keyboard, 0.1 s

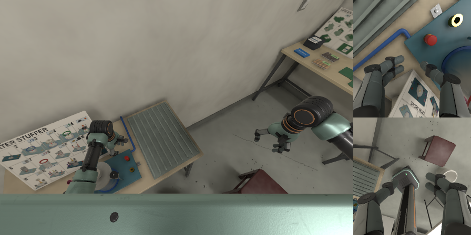R 375 562 230, 0 100 0, 87 0 -50, 56, tips 0 -37 145, 12 36 146, -12 36 146. L -327 772 289, -3 100 0, -14 -1 -99, 33, tips 0 26 145, 12 -24 146, -12 -25 146. Base. Head 0 57. Camera 1654, 0 84 54, 100 0 0

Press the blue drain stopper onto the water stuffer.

L> a15 f2 w17 q5
